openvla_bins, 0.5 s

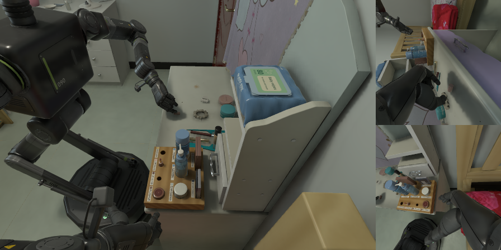R -128 202 469, -27 -8 96, 86 42 28, 96, tips 15 -12 123, 21 106 124, 4 106 125, -13 107 122, -28 104 102. L -60 -81 924, 77 47 43, 3 -70 71, 18, tips 15 -24 124, 15 -69 126, 6 -44 74, -10 -41 66, -22 -39 60. Base. Camera 639, 0 -71 -71

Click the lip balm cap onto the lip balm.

128 128 128 128 128 128 255 128 128 128 128 128 128 128 128 128 128 128 128 128 128 128 128 129 129 128 128 128 48 128 128 128 128 128 128 128 128 128 128 128 128 128 128 128 128 128 128
